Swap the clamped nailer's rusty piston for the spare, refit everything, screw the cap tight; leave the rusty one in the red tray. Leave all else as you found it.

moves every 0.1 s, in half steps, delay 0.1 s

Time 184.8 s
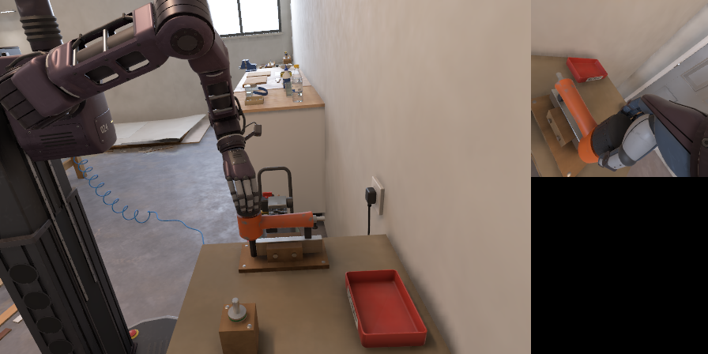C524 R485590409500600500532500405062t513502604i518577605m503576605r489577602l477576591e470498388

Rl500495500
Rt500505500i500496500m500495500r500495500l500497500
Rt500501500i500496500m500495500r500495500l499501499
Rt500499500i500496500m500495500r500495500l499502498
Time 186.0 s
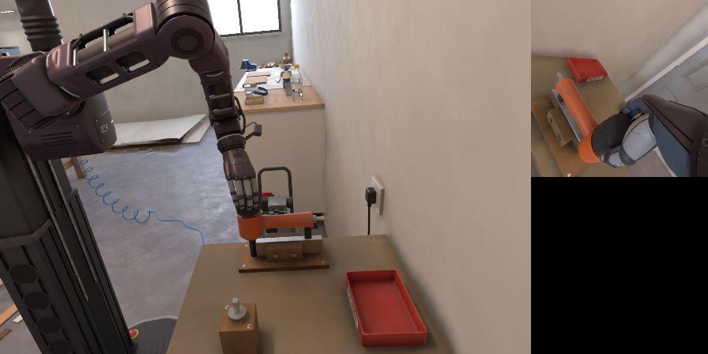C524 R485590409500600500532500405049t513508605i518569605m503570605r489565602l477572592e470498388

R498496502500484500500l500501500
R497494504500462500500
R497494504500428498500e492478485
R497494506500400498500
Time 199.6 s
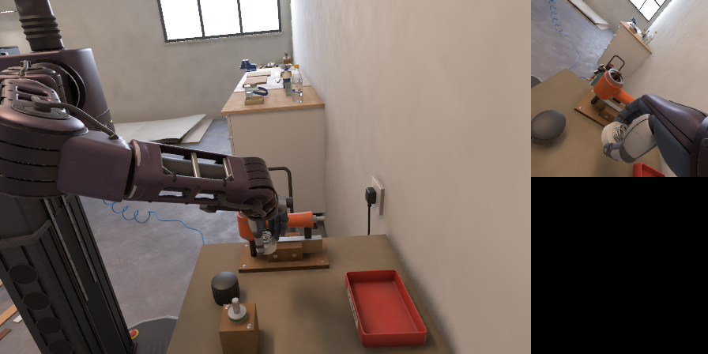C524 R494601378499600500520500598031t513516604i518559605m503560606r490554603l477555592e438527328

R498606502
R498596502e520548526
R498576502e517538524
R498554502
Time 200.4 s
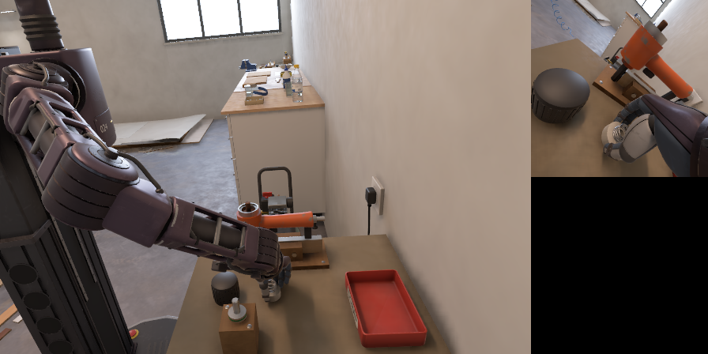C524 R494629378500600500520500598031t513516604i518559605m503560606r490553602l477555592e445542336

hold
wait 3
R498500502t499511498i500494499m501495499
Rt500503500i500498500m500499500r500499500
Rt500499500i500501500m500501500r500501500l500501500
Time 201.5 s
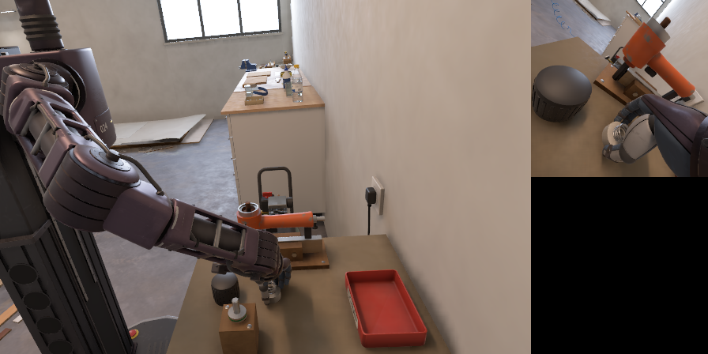C524 R494630377500600500520500598038t513512605i518562605m503564606r489556602l477558592e445543336

Rt500491500l501515498
Rl502505498
Rt500501500
hold
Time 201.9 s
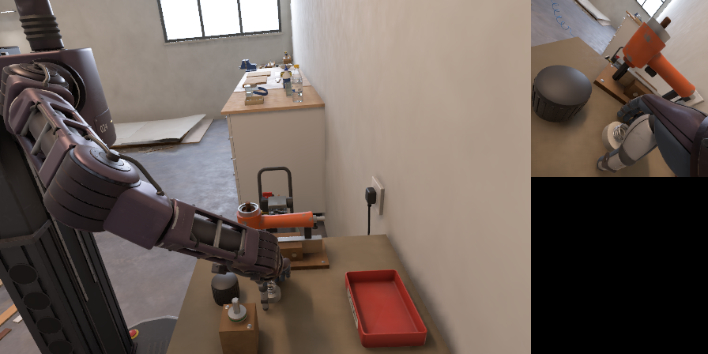C524 R494630378500600500520500598067t513499605i518578605m503579605r489579602l477579590e445543336

hold
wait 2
R500494502
R498476502
R498458500
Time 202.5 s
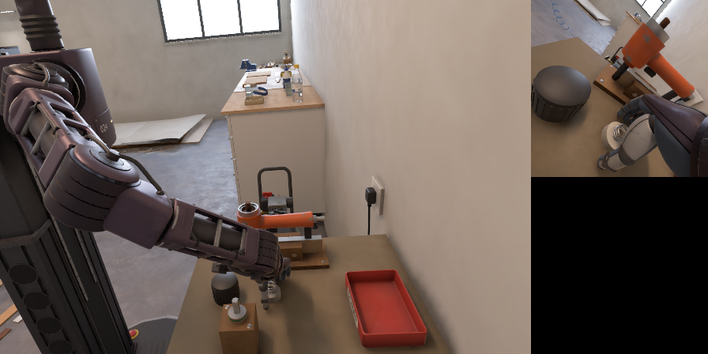C524 R494629378500600500520500598066t513500605i518578605m503579605r489579602l477580590e445543336

R498442500
R498438502
R498444502
R498460500
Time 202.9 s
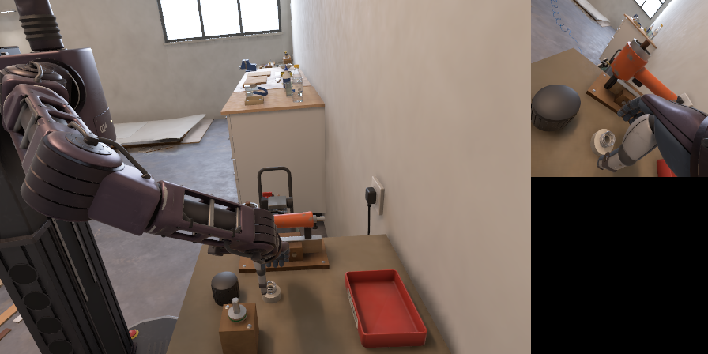C524 R494618378500600500520500598066t513500605i518578605m503579605r489579602l477580590e443537333

R500478502
hold
hold
hold
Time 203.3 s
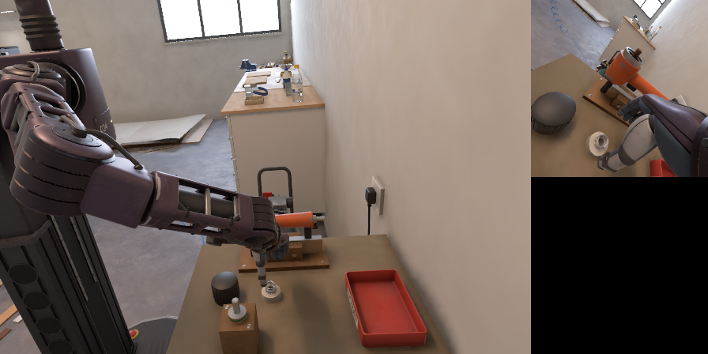C524 R494614378500600500520500598066t513500605i518578605m503579605r489579602l477580590e442534331

hold
Ri499501500m500498500
Rt500497500i498504500m500488498r500493500l500498501
Rt500493500i497507500m501470485r500475492l501484503
Rt500491499i496509499m502461466r502456470l505459492
Rt500492498m502472462r502463457l506454470
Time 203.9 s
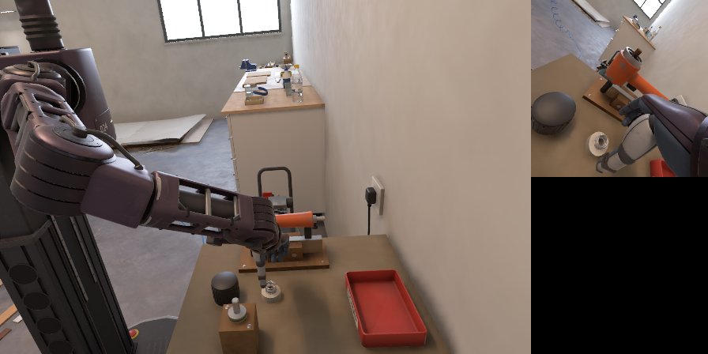C524 R494614378500600500520500598063t513495605i516585605m504557597r489562599l477570592e442535331

Rt500496499i498503499m501487473r502481466l503472460
Rl501492469
Rt500499500m500499496l500500487
Rt500502500i499499500r500500496l501501495
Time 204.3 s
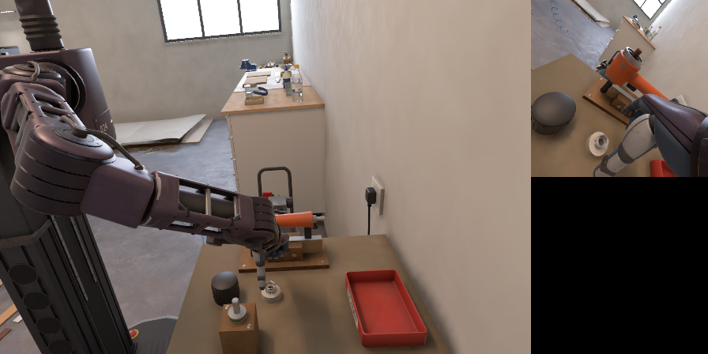C524 R494614378500600500520500598060t513490603i513589604m505537564r492533560l482532554e442535331

Rt500509499i499491499
Rt500512496i500489497l500501498
Rt500515489i500485488
Rt500513488i500488488
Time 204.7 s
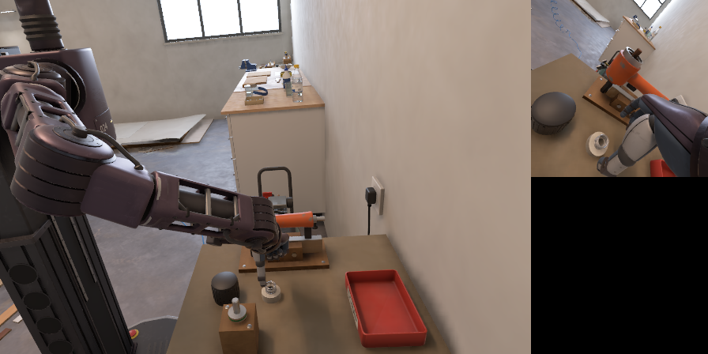C524 R494614378500600500520500598045t513500602i513578603m505537563r492533556l482533550e442535331

Rt500512491i500490491
Rt501511496i501490497
Rt501509498i501491499
Rt501505499i501495499
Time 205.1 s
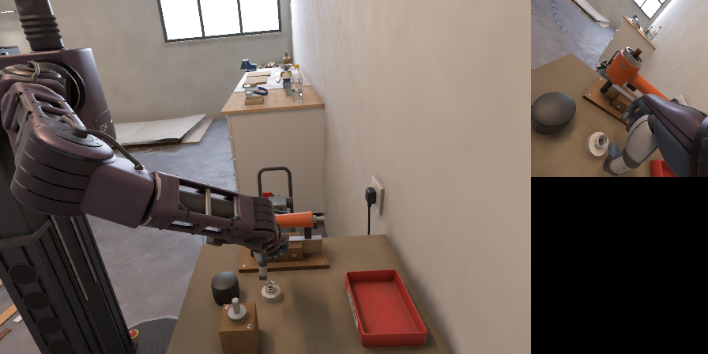C524 R494614378500600500520500598022t513515591i513564592m505537563r492533556l482533550e442535331

Ri500497500
Rt500499500
Rt499500500i500499500
Rt499499500i500499500
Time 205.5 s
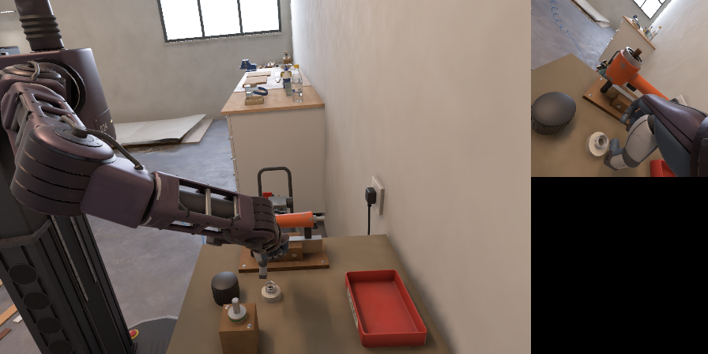C524 R494614378500600500520500598017t514518591i514559592m505537563r492533556l482533550e442535331

Rt500503499i501496498m500500499r500501498l500500499
Rt500501500i500499500m501500500r500500499l501500500
Rt501504499i501497499m500500499r500500499
Rt500501501i499502501m500500501l500500501
R498484500500500498500e499486496
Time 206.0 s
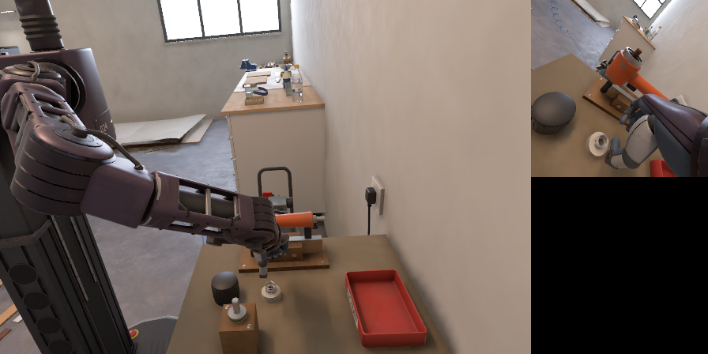C524 R494614378500600500520500598013t514520590i515557591m505537562r492534555l483533550e442535331

R496460501499500494500
R496446503500502484500t500499500i500501500
R494446503500502470500
R492446503501504462500
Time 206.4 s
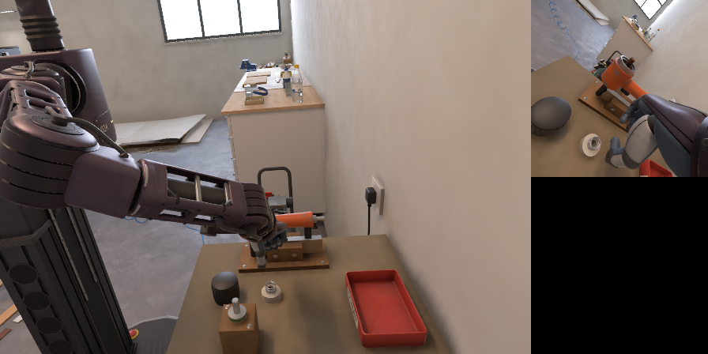C524 R494607377507600500520499598015t514520591i514559592m505536563r492534555l482533550e439530329

R492444503501504460500
R493442507503504459500
R491444511503504459500
R490448517503504461500
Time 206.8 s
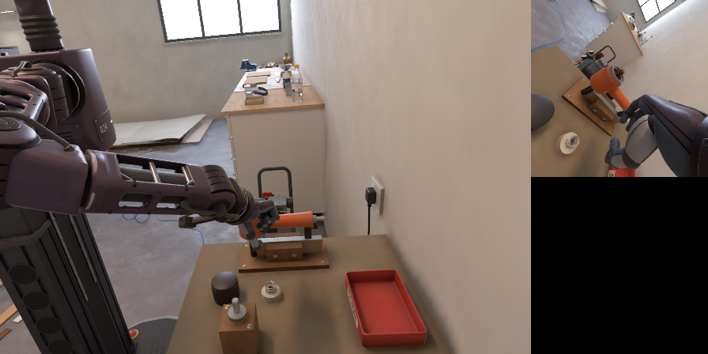C524 R493596378535594500522492597015t514520591i514559591m505536563r492534555l482533550e428527322

R489450526501504466500
R486454534502504469500
R482458561504506483500
R477462588506508501500
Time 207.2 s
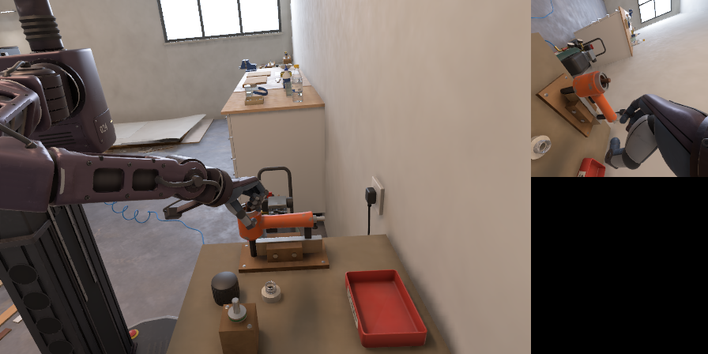C524 R492586383555583500522485596015t514520591i514559591m505536563r492534555l482533550e420525319

R480472595507508519500
R484486589504508532500
R488498574501506540500e573494533
R490506560502504542500e569488537
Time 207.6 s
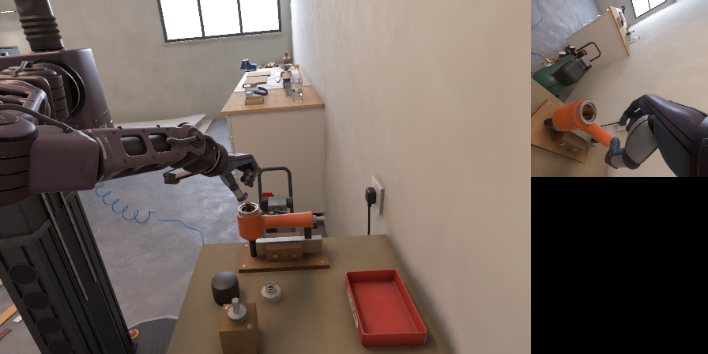C524 R487581401542591500529486594015t514520591i514559591m505536563r492534555l482533550e429526322

R494514545502504542500
R494522533501504540500
R499530520499504538500
R500534512499502536500
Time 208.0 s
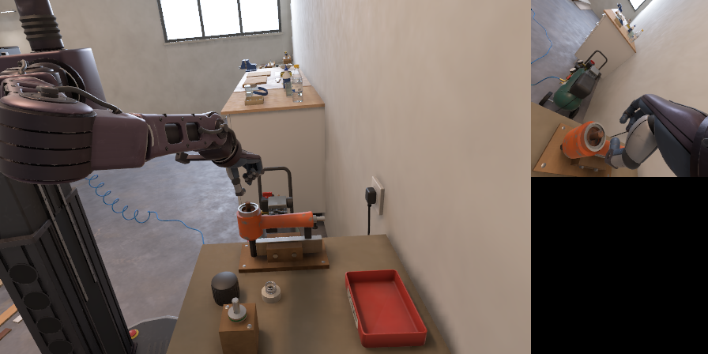C524 R485585409515599500535494594015t514520591i514559591m505536563r492534555l482533550e441524330

R501538508499502526500
R501540504
R498538502
R496534501500500500500
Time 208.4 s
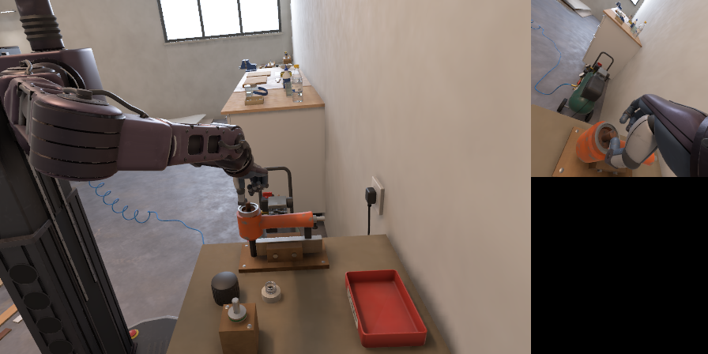C524 R485593410500600500537500593015t514520591i514559591m505536563r492534555l482533550e447526334

R498522502
hold
hold
hold
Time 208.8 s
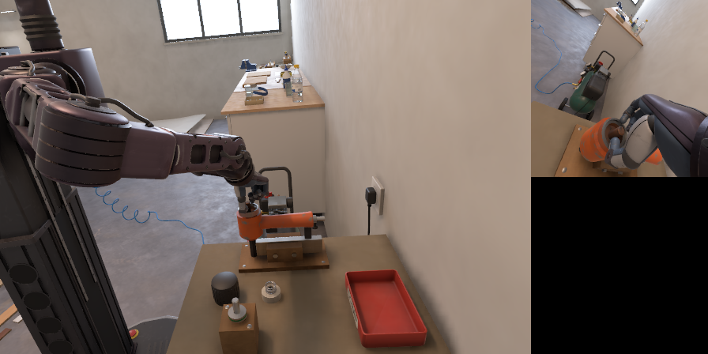C524 R485597410500600500536500593015t514520591i514559591m505536563r492534555l482533550e447528335

Rt501505500i501495500
R498500500
hold
Ri500495500
Rt500501500i500495500
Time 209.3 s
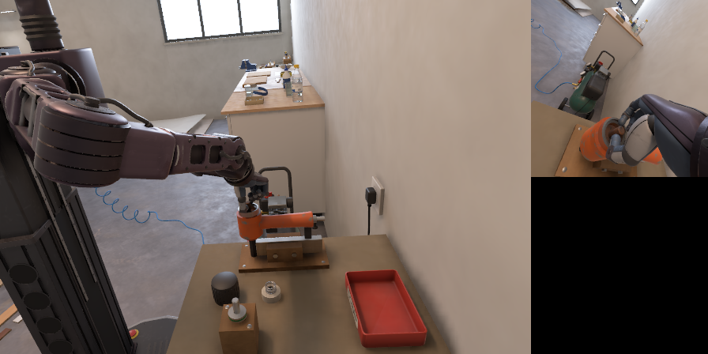C524 R485597410500600500536500593008t515524591i515554592m505536563r492534555l482533550e447528335

Rt500502500i500495500
Rt500503500i501495500
Rt500498500i501495500
Ri501495500
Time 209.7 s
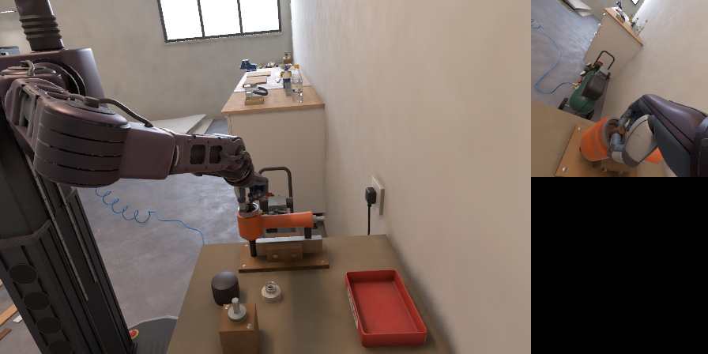C524 R485597410500600500537500593004t515526591i515548592m505536563r492534555l482533550e447528335

Rt500503498i500497498m500500499
Rt501514493i502489492m500500498r500501499l501500498
Rt502519490i503485488m500500497r500500497
R498498502t502517491m500500497
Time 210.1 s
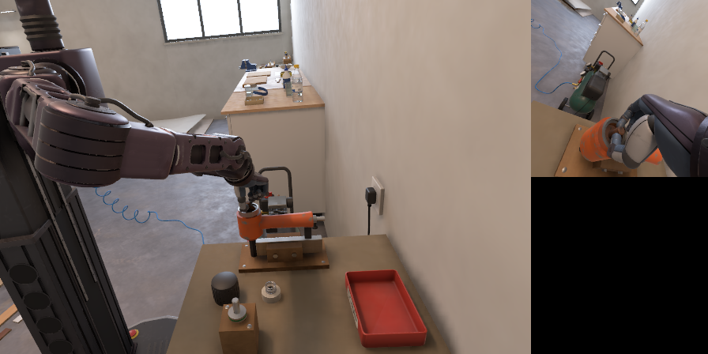C524 R485597410500600500536500593002t515526590i516546591m505537562r492534554l482533549e447528335

R498494502t502518491i503483489m500500497r500500498l500500498
R498490502m500500497r500500498l500500498
R498486502t503519489i504482487r500500498
R498484502t503521487i505480483m500500497r500500498l501500498
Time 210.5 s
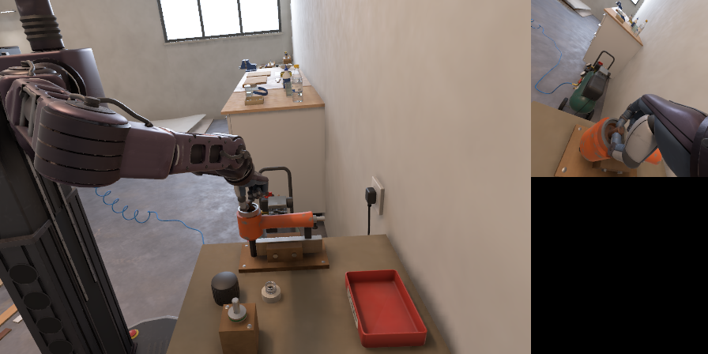C524 R485596410500600500536500593001t514527591i516546593m505537558r492534552l482533547e447528334

R498482502t503523484i505479480r500500498
R498484502i506478480m500500497r500500498l500500498
R496484503t503526482i506476479r500501498
R496484503m500500498l500500498
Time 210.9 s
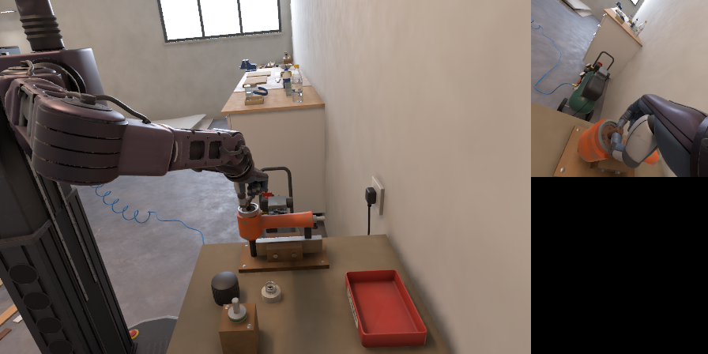C524 R485594410500600500536500593001t515527591i515546593m505537555r492533549l482533545e447527334

R498484502
R498484502
R498478502i506475477m500501499r500501499l500501499
R496478503
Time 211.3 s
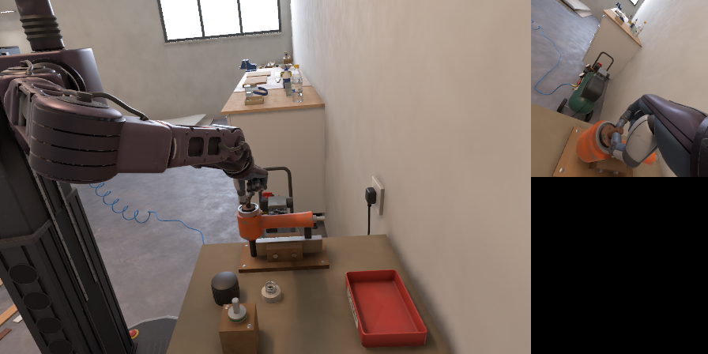C524 R485592410500600500537500593001t514528592i515547594m505537553r492534548l482533543e447527334

hold
hold
R498500500
hold
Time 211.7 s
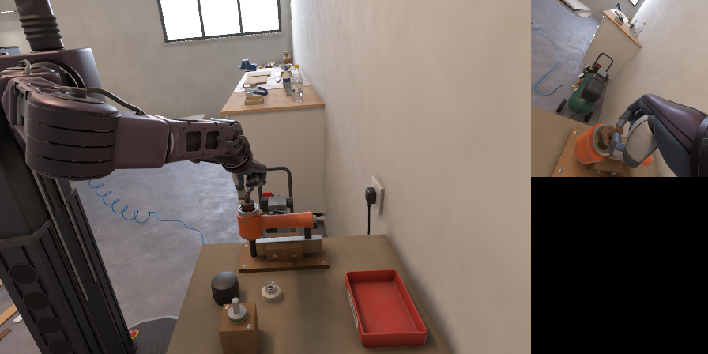C524 R485589410500600500536500593001t514528592i515547594m505538553r492535547l482534543e446526333

hold
R498474500t504524483i506476479r499501499l500501500
R498444500t504522485i506478481e493476493
R498414500t503521486i505479482e491464491
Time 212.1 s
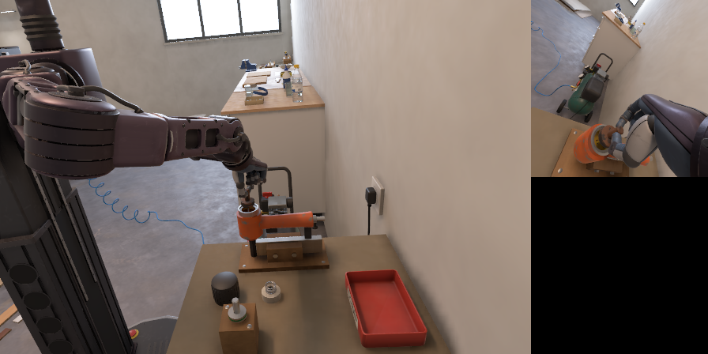C524 R485587410500600500537500593001t514528592i515547593m505538553r492536547l482535543e446525333

R502402500498500498500t503520487i505479483e489460491
R520412487493508493500i505480484e489466491
R541438472486518488500t503519488e494470497
R563468455484524484500
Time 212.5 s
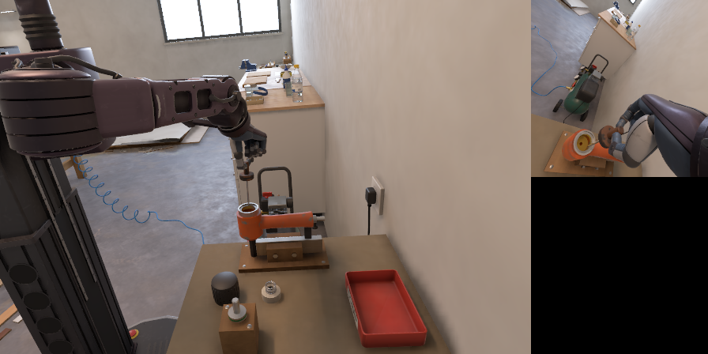C524 R488569408503600497540501592001t514528591i515547593m505538553r491536547l482535543e444518332

R577492445482524482500t503518489i505481485
R587506440482522482500
R587508440482522482500
R587510440481524480500
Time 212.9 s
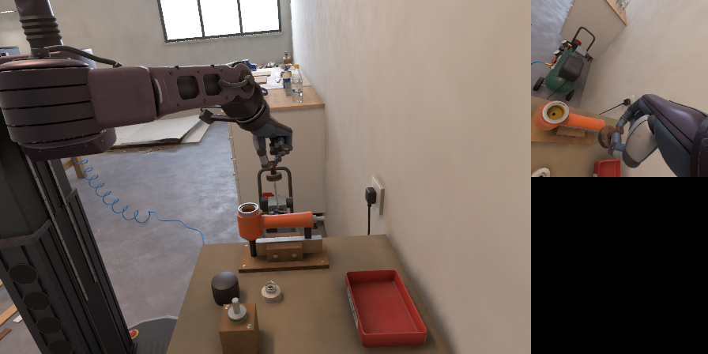C524 R504567396513598484554506584001t514528591i515547593m505538553r491536547l482535543e444516332

R585514440481524480500
R585522440481524480500
R583532443481524480500
R579546445481524480500
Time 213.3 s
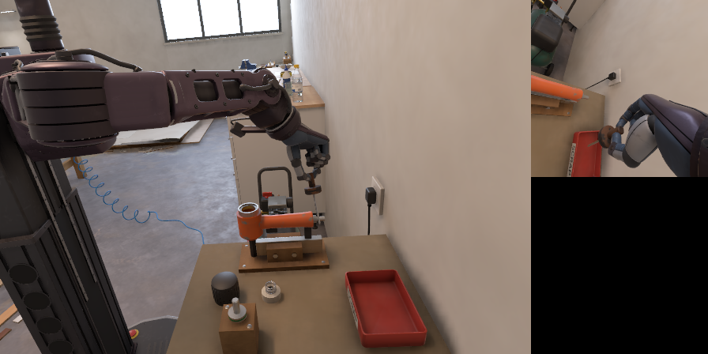C524 R522571383521593470569508572002t514528591i515547593m505538553r491536547l482535543e448517335

R576556448481524478500e530522528
R570566452481524478500
R565574457481524480500
R559584460481524480500
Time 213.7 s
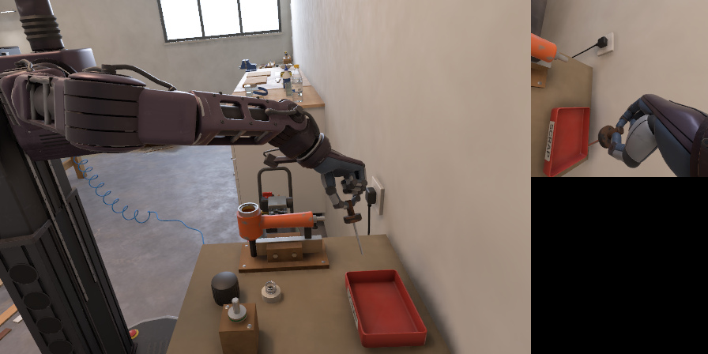C524 R537582372526585454581507558002t514528591i515547593m505538553r491536547l482535543e454521341

R556586462481522480500
R552584467483520482500
R546580470484520484500
R535562477488514487500
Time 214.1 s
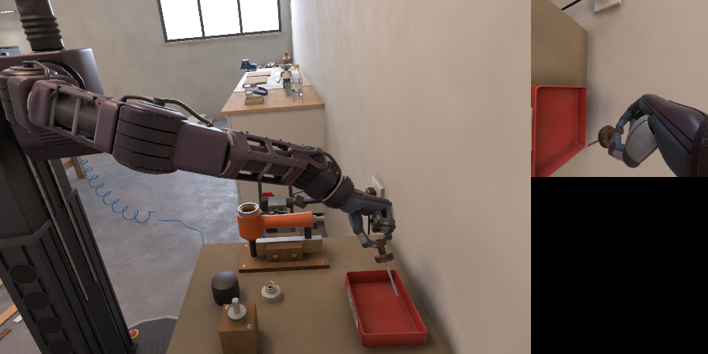C524 R549598364527576441590503544002t514528591i515547593m505538553r491536547l482535543e461533351

R524544485493506493500
R511522492497502496500
hold
hold
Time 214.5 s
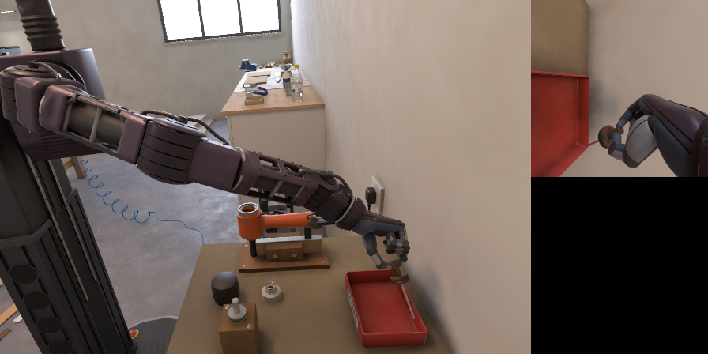C524 R553606360527572436592500540002t514528591i515547593m505538553r491536547l482535543e464541360

hold
R498520502
R499540504
R499546504
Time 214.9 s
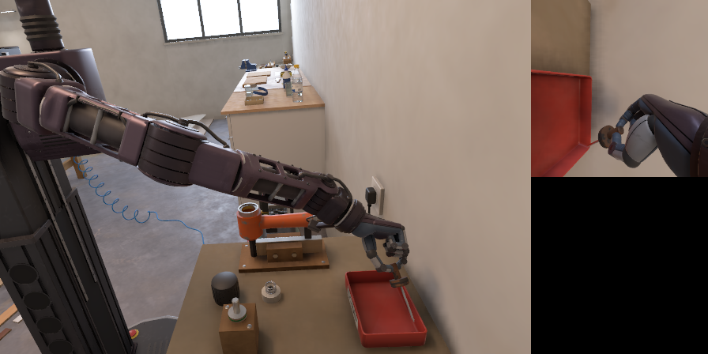C524 R553608360527572436592500540002t514528591i515547593m505538553r491536547l482535543e464542360

R497540504
R493530511
R490522517
R489522524494500497500
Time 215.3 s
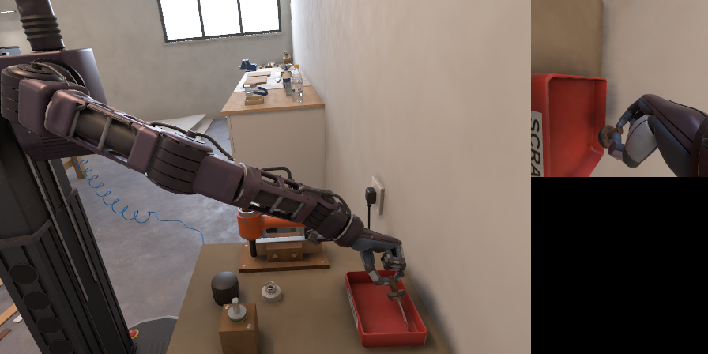C524 R553616362527572436592500540002t514528591i515547593m505538553r491536547l482535543e464548366

R488526528487500494500
R488532528483500492500e501528534
R487536526483500492500e500530542
R488534520485500492500
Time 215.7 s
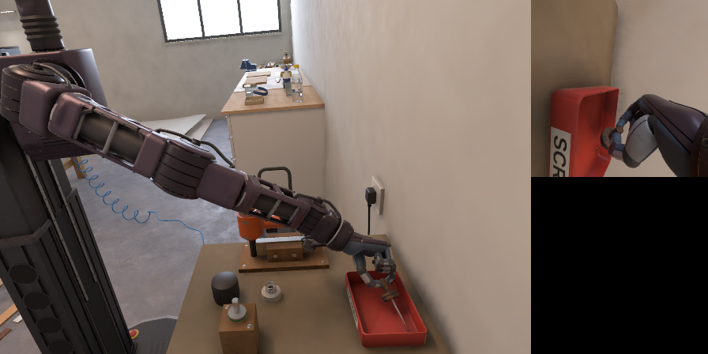C524 R551622366530565430592500540002t514528591i515547593m505538553r491536547l482535543e464553370

R492528515487500494500
R495516509
hold
hold
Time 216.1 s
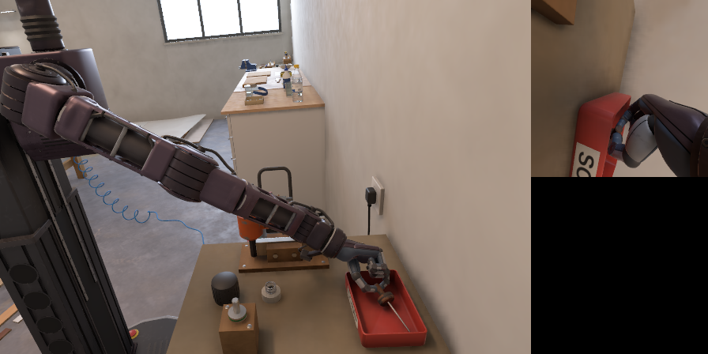C524 R550627368532559426592500540002t514528591i515547593m505538553r491536547l482535543e463558378

Rt502516491i504483487
Rt501511495i503487491
Rt500506498i501493496
Rt501500500i500499500
Rt501498500i500502500
